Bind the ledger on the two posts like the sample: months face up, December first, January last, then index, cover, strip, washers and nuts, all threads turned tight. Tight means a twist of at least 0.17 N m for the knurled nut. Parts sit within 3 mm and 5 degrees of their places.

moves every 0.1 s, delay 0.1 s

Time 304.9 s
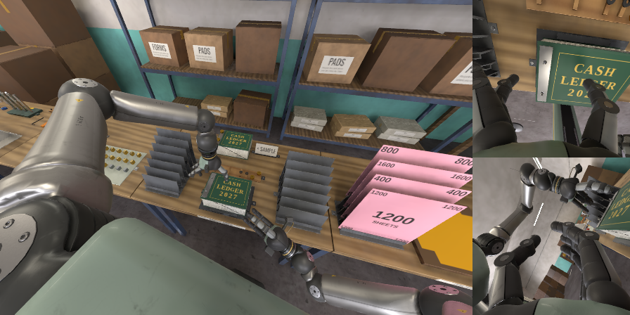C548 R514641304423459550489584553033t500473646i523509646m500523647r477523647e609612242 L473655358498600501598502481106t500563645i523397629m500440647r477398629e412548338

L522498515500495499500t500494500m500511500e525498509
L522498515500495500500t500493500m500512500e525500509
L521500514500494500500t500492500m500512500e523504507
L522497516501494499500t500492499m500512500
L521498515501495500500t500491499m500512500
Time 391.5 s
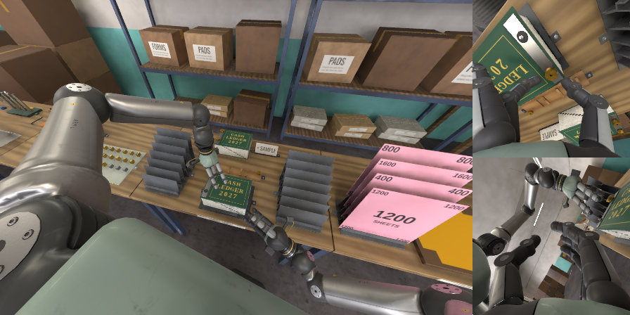C548 R514640304423459550489584553033t500473646i523509646m500523647r477523647e610611242 L469654363500600500451500587032t500526645i523399631m500476647r477398630e407550336

L501499499500551500500
L500499499500551500500
L500499499500551500500
L500499499501550500500
L500499498501549500500e506492502
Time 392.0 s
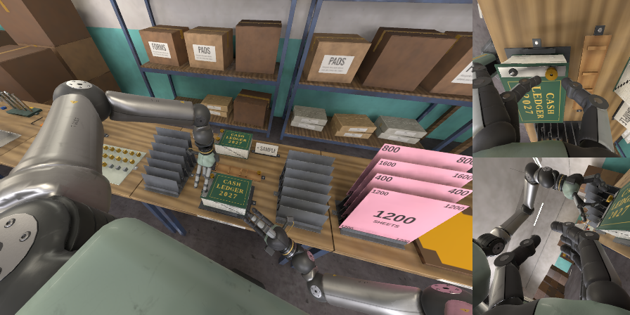C548 R514640304423459550489584553033t500473646i523509646m500523647r477523647e610611242 L469654363500600500543500590032t500526645i523399631m500476647r477398630e408549336

L500499498500550500500
L501498499500551500500
L500499499500547500500
L500499499500530500500
hold
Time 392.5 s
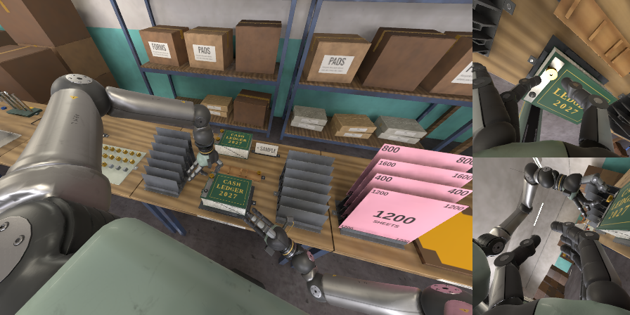C548 R514640304423459550489584553033t500473646i523509646m500523647r477523647e610611242 L469654363500600500597500523032t500526645i523399631m500476647r477398630e409546337

hold
hold
L508498502
L517498506
L530498511
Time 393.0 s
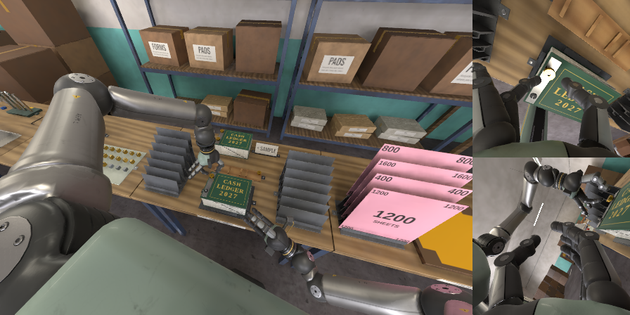C548 R514640304423459550489584553033t500473646i523509646m500523647r477523647e610611242 L471654364500600500598500520032t500526645i523399631m500476647r477398630e411546337

L541498516
L548497519e552499515
L550498520
L550497520
L550497519
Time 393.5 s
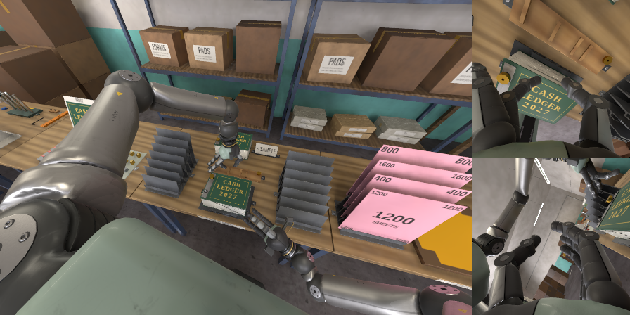C548 R514641304423459550489584553033t500473646i523509646m500523647r477523647e609612242 L494654374500600499598500520032t500526645i523399631m500476647r477398630e433546344

L550497520
L550499520
L545505516501500500500
L541513512
L531527504
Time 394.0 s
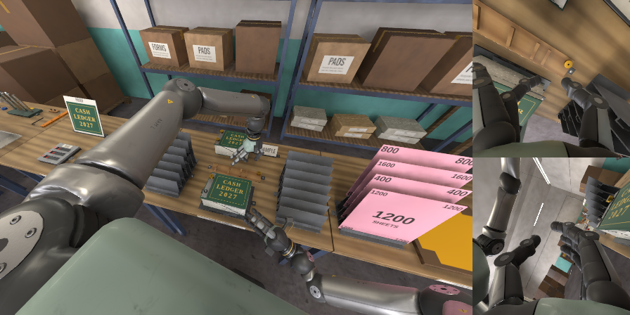C548 R513641304424459550489584553033t500473646i523509646m500523647r477523647e609612242 L520656384500600499598500520032t500526645i523399631m500476647r477398630e463551344

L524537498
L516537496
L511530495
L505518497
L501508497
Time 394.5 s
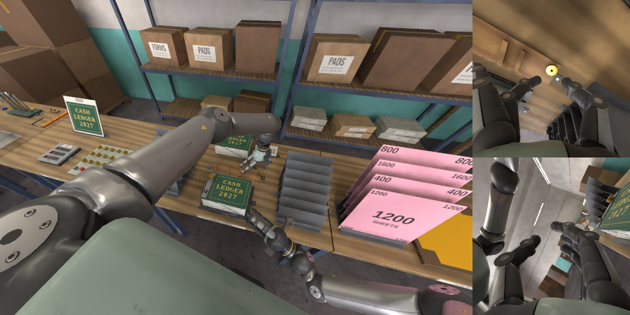C548 R513641304423459550489584553033t500473646i523509646m500523647r477523647e609612242 L531674383500600499598500520032t500526645i523399631m500476647r477398630e483565336

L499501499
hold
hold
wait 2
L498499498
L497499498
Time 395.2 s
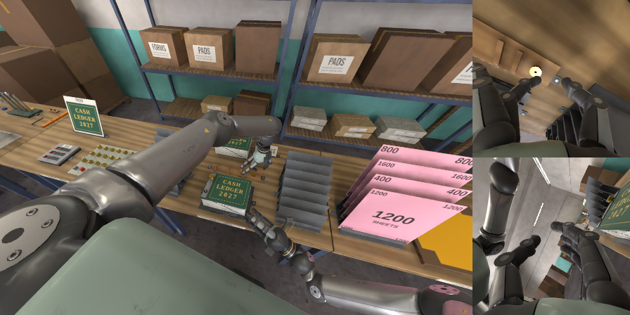C548 R513641304423459550489584553033t500473646i523509646m500523647r477523647e609612242 L532675383500600500598500520032t500526645i523399631m500476647r477398630e484567335

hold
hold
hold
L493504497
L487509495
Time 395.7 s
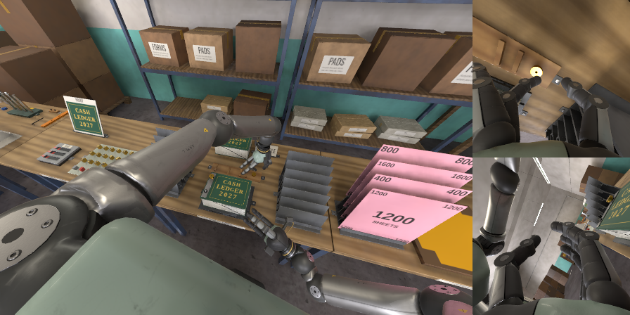C548 R513641304423459550489584553033t500473646i523509646m500523647r477523647e609612242 L531675383500600500598500520032t500526645i523399631m500476647r477398630e484567336

L482515494
L481517493
L487515495
L493511497
L497507498
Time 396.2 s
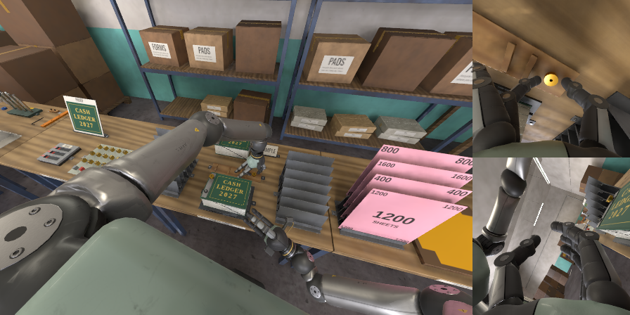C548 R514641304423459550489584553033t500473646i523509646m500523647r477523647e609612242 L524683381500600500598500520032t500526645i523399631m500476647r477398630e476570338

hold
L499501499
hold
hold
L500500499t500497500i500498498m500503500
L501499499t500496500m500505500
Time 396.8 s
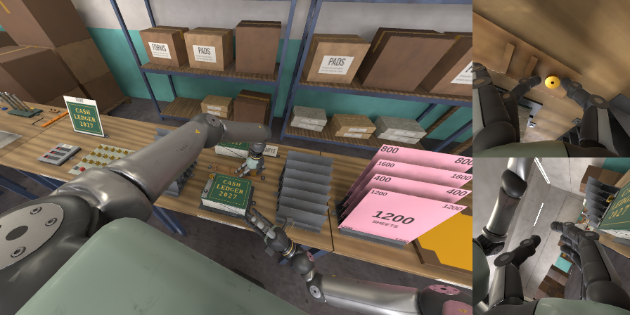C548 R514641304423459550489584553033t500473646i523509646m500523647r477523647e609612242 L524684381500600500598500520032t500526645i523399631m500476646r477398630e476571338

Lt500496500
L500500499t500496500m500505500
L499500499t500496500m500505500
Lt500496500
Lt500499500m500501500
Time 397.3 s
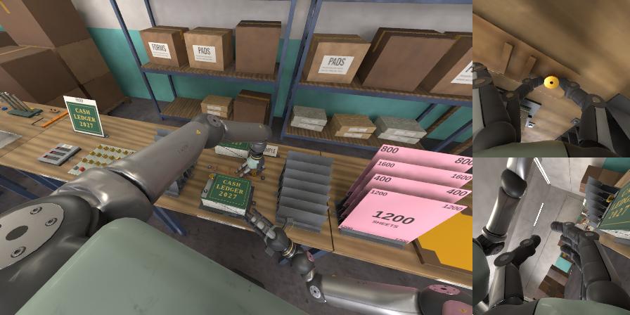C548 R513641304423459550489584553033t500473646i523509646m500523647r477523647e609612242 L524684381500600500598500520023t500522645i523400632m500481647r477398630e477571338

Lt500495498i500498498m500508497r500501501
Lt500491496i500502501m500515494r500504503
Lt500488495i500505504m500519492r500507506
Lt500488496i500506505r500507505
Li500505503r500506505
